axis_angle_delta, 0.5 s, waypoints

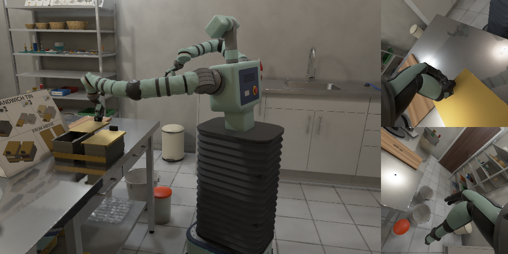R 520 -100 241, 0 0 -100, 100 0 0, 81, tips 13 -10 103, 18 89 104, 3 90 105. L 592 420 106, -14 34 -93, -34 86 37, 9, tips 13 -29 104, 18 -51 105, 4 -51 104. Base. Camera -652 1409 538, 53 -79 -29, -83 -56 2

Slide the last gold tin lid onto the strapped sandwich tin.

right position: 0.0 0.1 0.0; rotation: -1.00 -0.05 0.07 0.3
left position: -2.8 7.2 0.1; rotation: 0.99 0.04 0.11 0.3; gripper: 0.0; thumb: 0.1 -1.3 -0.5; index: 0.0 0.9 -0.4; middle: 0.0 0.4 -0.2
base: 0.0 0.0 0.0
